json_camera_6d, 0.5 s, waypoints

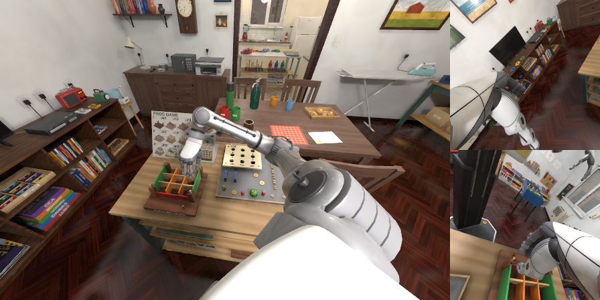R -132 91 653, -3 76 64, -44 57 -69, 20, tips 16 32 134, 25 69 136, 7 69 135, -11 43 71. L -511 263 47, 0 74 67, 84 36 -41, 104, tips 9 10 133, 25 -112 135, 6 -113 135, -11 -113 131. Base. Head -42 42. Camera 719, 0 -74 -67
{"right": {"position": [-0.132, 0.091, 0.653], "rotation": [0.896, 0.307, -0.320, -0.442, 0.568, -0.694], "gripper": 0.020, "thumb": [0.016, 0.032, 0.134], "index": [0.025, 0.069, 0.136], "middle": [0.007, 0.069, 0.135], "ring": [-0.011, 0.043, 0.071]}, "left": {"position": [-0.511, 0.263, 0.047], "rotation": [0.546, -0.562, 0.621, 0.838, 0.364, -0.408], "gripper": 0.104, "thumb": [0.009, 0.010, 0.133], "index": [0.025, -0.112, 0.135], "middle": [0.006, -0.113, 0.135], "ring": [-0.011, -0.113, 0.131]}, "base": [0.000, 0.000, 0.000], "head": [-0.733, 0.734]}

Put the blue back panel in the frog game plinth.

{"right": {"position": [0.053, 0.049, 0.672], "rotation": [0.631, 0.521, -0.575, -0.775, 0.396, -0.492], "gripper": 0.020, "thumb": [0.015, 0.033, 0.134], "index": [0.025, 0.069, 0.136], "middle": [0.007, 0.068, 0.135], "ring": [-0.011, 0.043, 0.071]}, "left": {"position": [-0.511, 0.262, 0.047], "rotation": [0.546, -0.561, 0.622, 0.838, 0.364, -0.407], "gripper": 0.104, "thumb": [0.009, 0.010, 0.133], "index": [0.025, -0.112, 0.135], "middle": [0.006, -0.113, 0.135], "ring": [-0.011, -0.113, 0.131]}, "base": [0.000, 0.000, 0.000], "head": [-0.733, 0.734]}
